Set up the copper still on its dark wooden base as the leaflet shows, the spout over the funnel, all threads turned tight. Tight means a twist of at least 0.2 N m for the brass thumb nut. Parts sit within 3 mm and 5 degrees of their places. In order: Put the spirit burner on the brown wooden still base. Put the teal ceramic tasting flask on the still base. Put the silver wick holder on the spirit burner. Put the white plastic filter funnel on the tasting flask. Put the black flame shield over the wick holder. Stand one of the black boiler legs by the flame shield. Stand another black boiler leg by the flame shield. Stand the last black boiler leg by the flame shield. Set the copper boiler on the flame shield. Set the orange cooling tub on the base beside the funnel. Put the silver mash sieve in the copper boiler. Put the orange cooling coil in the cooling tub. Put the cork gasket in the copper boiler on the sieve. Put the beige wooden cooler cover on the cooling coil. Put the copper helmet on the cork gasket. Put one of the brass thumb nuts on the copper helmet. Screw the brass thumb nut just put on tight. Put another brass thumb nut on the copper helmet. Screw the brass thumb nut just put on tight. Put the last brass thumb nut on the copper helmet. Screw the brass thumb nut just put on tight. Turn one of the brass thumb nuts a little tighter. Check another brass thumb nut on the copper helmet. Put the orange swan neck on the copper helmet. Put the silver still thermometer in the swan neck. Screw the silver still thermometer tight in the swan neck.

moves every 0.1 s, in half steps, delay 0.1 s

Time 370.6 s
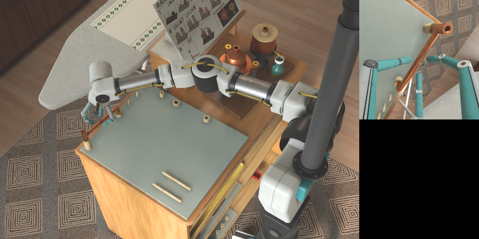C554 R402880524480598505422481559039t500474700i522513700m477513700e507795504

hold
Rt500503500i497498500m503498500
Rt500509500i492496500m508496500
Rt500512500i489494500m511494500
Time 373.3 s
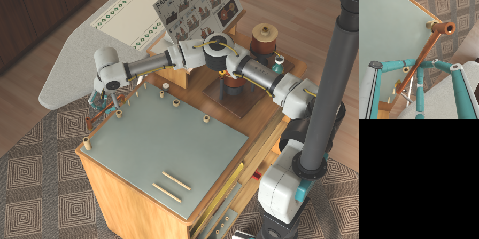C554 R414861527479598506422480560007t500485699i504506697m496505696e524780524

R637432527i485488492
R636432525498502498500
R635436527500504498500
R635436527
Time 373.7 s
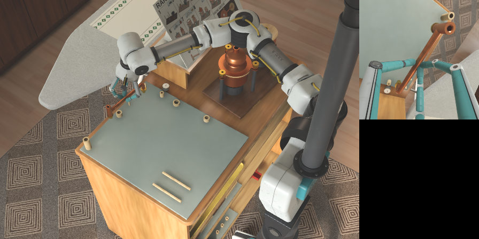C554 R435851532479598506423480561007t500485699i504506697m496505696e545773538

R635434529e628472546
R637436531498502498500e630474538
R636438535498504498500e629476530
R635440539t500519493m515489492
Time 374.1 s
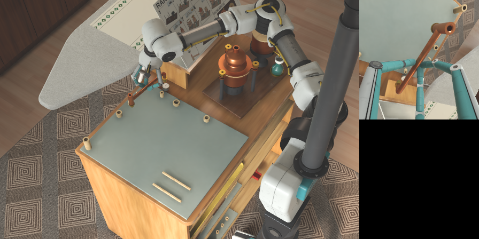C554 R456841537479598507424480562007t500485699i504506697m496505696e566768545

R633442542
R634446545498502498500
R633450551500504498500
R633452555
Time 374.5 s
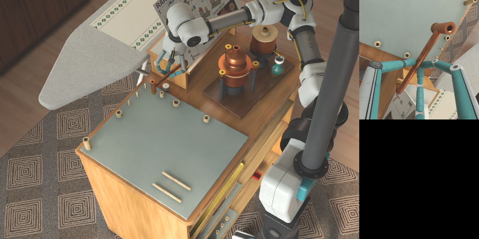C554 R477833545479598506425480563007t500485698i504506697m496506696e586768547

R632454559500504498500e627508493
R630458560
R629462564
R629464568498504498500
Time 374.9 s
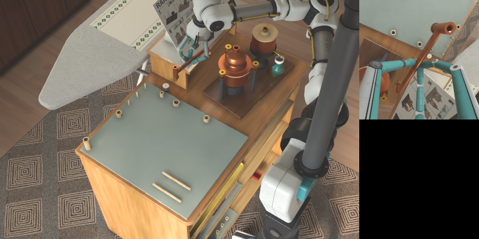C554 R498826555480598507426480565007t500485698i504506697m496506696e606769546

R628466572
R625468576500504500500
R625470578
R625472578500504498500
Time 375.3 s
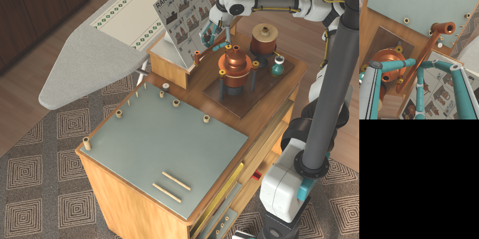C554 R518821567480598507428480566007t500485698i504506697m496506696e621774542

R625472578
R625474578500504498500
R625474580
R621482575
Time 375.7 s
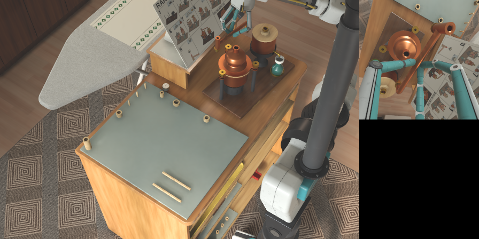C554 R537818580480598507429481567007t500485698i504506697m496506696e631778538

R596510559
R563542537500502498500
R534558518
R513554506
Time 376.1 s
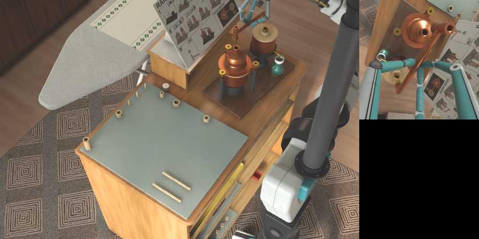C554 R551820589480598507429481568007t500485698i504506697m496506696e637781535

R504534499
R501516496
hold
hold
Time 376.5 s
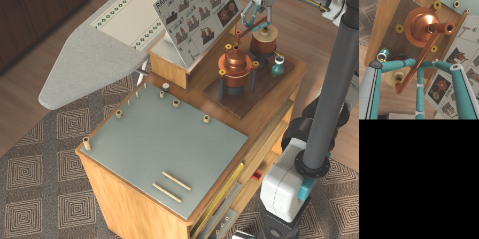C554 R552826590481598507429481568007t500485698i504506697m496506696e639782535

hold
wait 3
R498494498
hold
hold
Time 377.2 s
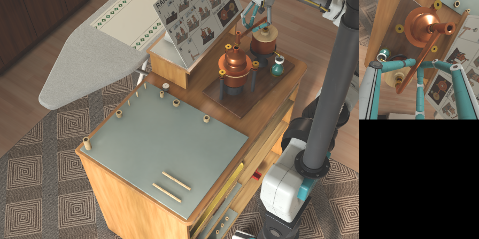C554 R552826590481598507429481568007t500485698i504506697m496506696e638782535

R499496496
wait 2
R501498496502502502500
R499502496502504500500
R499506496
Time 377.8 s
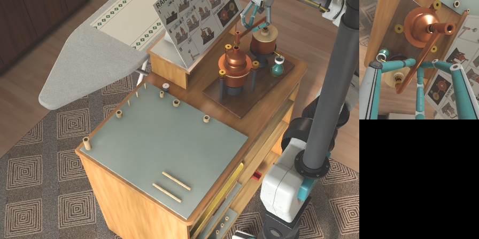C554 R552827590481598507430481568007t500485698i504506697m496506696e639783535

R499510496502502500500
R498510498
R501512496
R501512496
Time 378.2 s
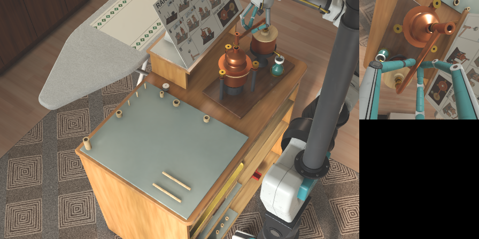C554 R552829590480598508431480569007t500485698i504506697m496506696e639783534

R501512496
R501512496
R501512496
R501510496
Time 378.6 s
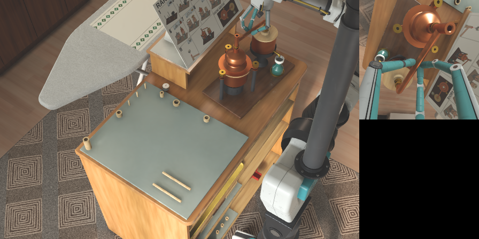C554 R552831590480598508431480569007t500485698i504506697m496506696e640783534

R501506496
hold
hold
R501500496t500520493m515488492
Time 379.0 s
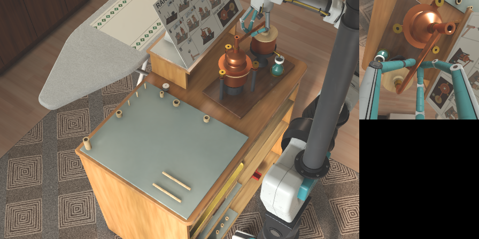C554 R552832590480598508431480569007t500485698i504506697m496506696e640784534

Rt500514495i491491494m509492495
Rt500501499i505499500m495500500
Rt500491501i516505503m484506503
Rt500489501i518506503m482507503
Rt500489501i518506503m483506503
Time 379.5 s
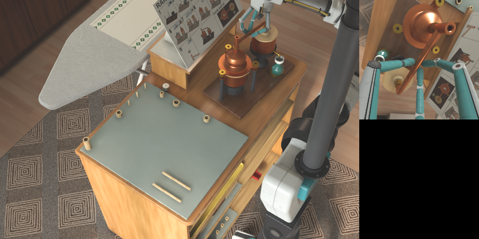C554 R552833590480598508430480569029t500477699i517510699m483511699e640784534

Rt500496501i506503501m494502501
Rt500500501i501501500m499500500
R500494498t500502500i498500500m502500500
R500478498m502500500
R499458496
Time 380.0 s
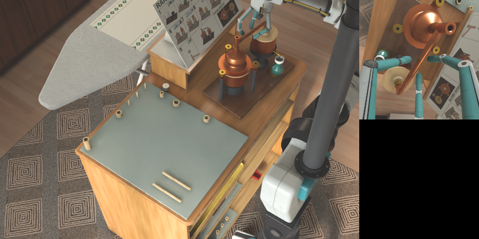C554 R552833590480598508431480569040t500474700i523513700m477513699e640784534

R489430494504492499500
R475410490509480495500t500498500i501501500m498501500
R438418484518452487500t500494500i505503500m495503500e442464529
R399444475530422477500t500494500e425458536
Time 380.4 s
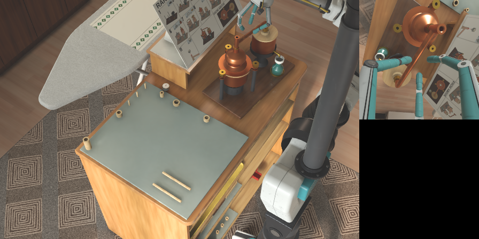C554 R550823590481598510426479564041t500473700i523514700m477514700e636781536

R367468470539400470500e410452540
R354482465544388467500
R352486465544382465500
R352488463543380463500
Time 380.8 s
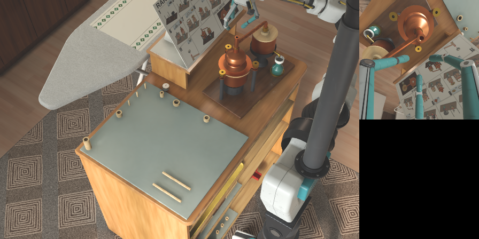C554 R531817586488597521402484515051t500468700i527516700m473516700e620773543

R350490463541382460500
R350492465540382456500e377460520
R348492464541384450500
R350490465541386446500
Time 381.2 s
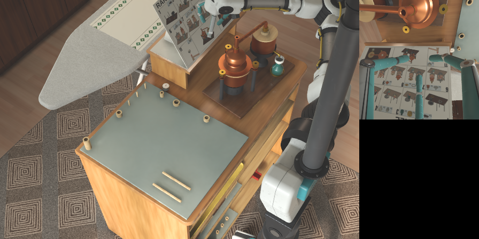C554 R507816582491593536413510452051t500468700i527516700m473516700e600767546

R350494463540388442500
R352504463540392440500e360472491
R360526466538398441500e372484487
R371554468536406445500e385498485
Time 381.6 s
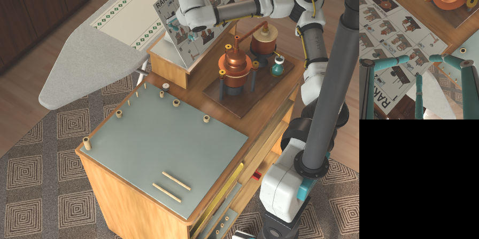C554 R484816578493586550462544419051t500468700i527516700m473516700e578761545

R399588475528426456500e412524491
R430614482521446469500e438542498
R459634489513468482500e461558504
R481644493e477562506
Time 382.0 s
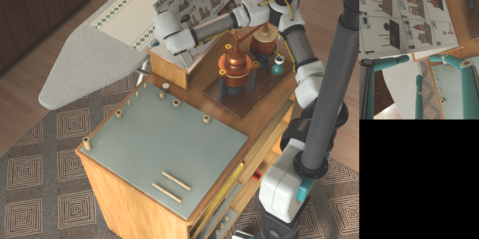C554 R468829576491580560507560420051t500468700i527516700m473516700e565766544

R493648495e485566508
R498650498e485570504
R500650498e485574504
R500650498e480576501
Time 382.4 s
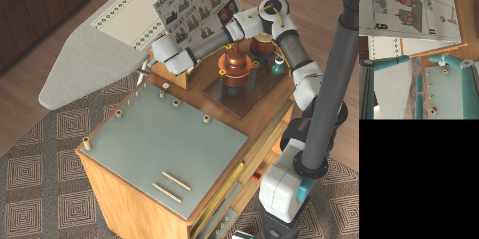C554 R466852575490579561512561422051t500468700i527516700m473516700e562776545

R501644496e482574499
R501632496e481568495
R501606496e485558495
R501578496e489542494
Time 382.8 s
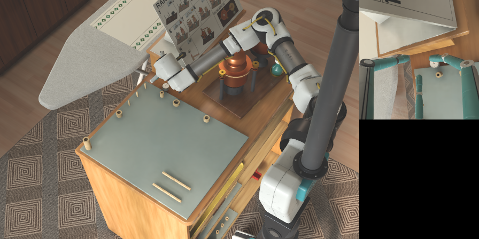C554 R466875576491579561512561422051t500468700i527516700m473516700e558786544

R501550494
hold
hold
hold
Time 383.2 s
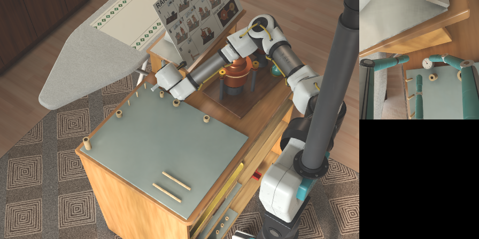C554 R466883575490579561512562422051t500468700i527516700m473516700e557790543

R500498498
hold
R500498498
R500510502
R501524506498498500500
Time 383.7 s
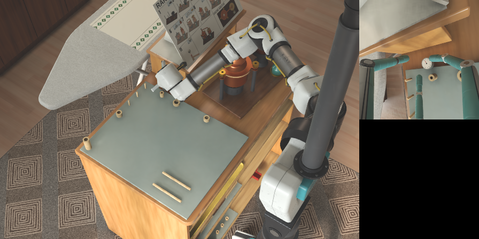C554 R466884575490579561512561422051t500468700i527516700m473516700e557790543

R500536510
R500540512
R498538510
R498534510
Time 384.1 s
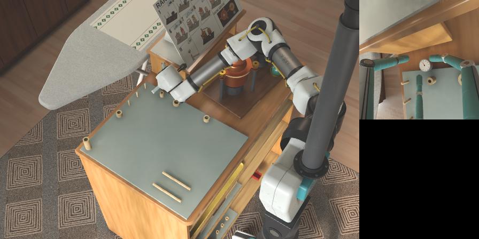C554 R466890578490580560513561422051t500468700i527516700m473516700e556793543

R499524504
R500512502
hold
Rt500502500i498498500m502499500
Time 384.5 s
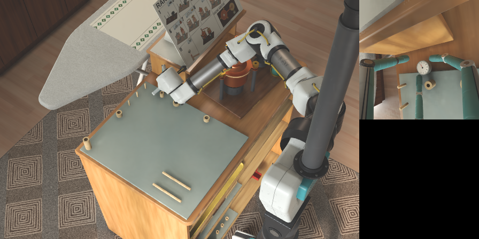C554 R466893579490579560513561422051t500468700i527516700m473516700e556795542

Rt500505500i495497500m504497500
Rt500505500m504497500
Rt500501500m502499500
Rt500506499i492496498m507496498
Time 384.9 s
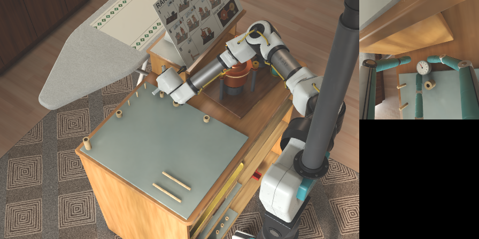C554 R466893579490579560513561422041t500473700i523513700m477513700e556795542

Rt500502499i497498499m502499499
Rt500506499i493496498m507496498
R501498496t500507498i489494497m511494497
R501500494
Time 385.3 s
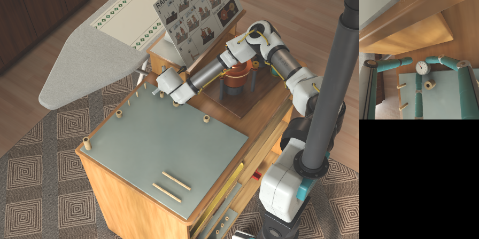C554 R466893578490579560513561422031t500480698i520510699m479510699e556795542

Rt500506498i487494496m513494496
R501500492t500504499i486495496m514495496
Rm514496496
R501498494i486497496
